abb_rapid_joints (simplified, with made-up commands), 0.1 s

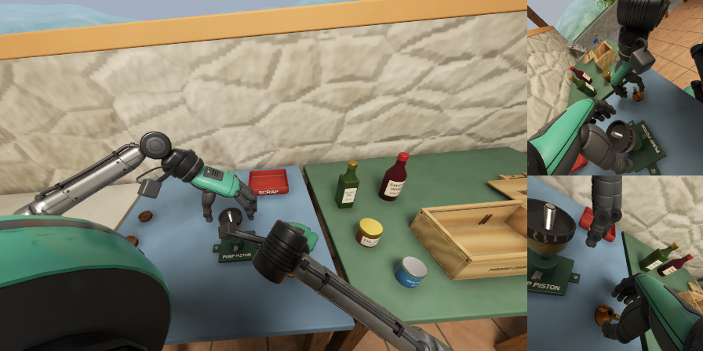R joints 54 -2 -76 107 10 -104 71, 358 165 871, 0 0 -100, 98 20 0, 47, tips 15 16 124, 21 78 126, 4 78 126, -13 79 122, -28 79 109. L joints -43 63 59 134 101 -73 -33, 331 315 957, 0 0 -100, -60 80 0, 86, tips 15 4 124, 21 -98 125, 4 -97 125, -12 -98 122, -27 -94 107. Torso joints 236. Base. Camera 134 51 1302, 64 49 -59, 56 -83 -8
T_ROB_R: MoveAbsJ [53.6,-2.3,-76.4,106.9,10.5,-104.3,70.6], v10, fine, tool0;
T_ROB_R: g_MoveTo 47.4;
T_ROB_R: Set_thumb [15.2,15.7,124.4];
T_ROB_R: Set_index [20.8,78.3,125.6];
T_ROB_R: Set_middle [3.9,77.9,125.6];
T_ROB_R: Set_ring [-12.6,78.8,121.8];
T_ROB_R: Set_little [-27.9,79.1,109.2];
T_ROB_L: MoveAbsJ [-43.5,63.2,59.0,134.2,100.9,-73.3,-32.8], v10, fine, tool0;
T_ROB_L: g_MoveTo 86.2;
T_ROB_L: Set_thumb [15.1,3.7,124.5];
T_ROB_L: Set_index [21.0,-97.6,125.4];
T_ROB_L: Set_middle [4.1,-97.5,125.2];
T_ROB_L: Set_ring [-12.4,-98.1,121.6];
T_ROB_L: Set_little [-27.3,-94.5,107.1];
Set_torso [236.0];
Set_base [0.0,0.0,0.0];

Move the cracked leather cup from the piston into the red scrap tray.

T_ROB_R: MoveAbsJ [53.4,-1.2,-78.0,106.1,10.4,-102.1,72.1], v100, fine, tool0;
T_ROB_R: g_MoveTo 39.6;
T_ROB_R: Set_thumb [15.2,17.7,124.4];
T_ROB_R: Set_index [20.8,77.3,125.6];
T_ROB_R: Set_middle [3.9,76.9,125.6];
T_ROB_R: Set_ring [-12.6,72.8,121.8];
T_ROB_R: Set_little [-27.9,75.1,109.1];
T_ROB_L: g_MoveTo 86.3;
T_ROB_L: Set_thumb [15.2,3.9,124.4];
T_ROB_L: Set_index [20.9,-97.4,124.9];
T_ROB_L: Set_middle [4.1,-97.6,125.2];
T_ROB_L: Set_ring [-12.5,-97.7,121.6];
T_ROB_L: Set_little [-28.1,-97.8,105.3];
Set_base [-0.1,-0.1,0.0];
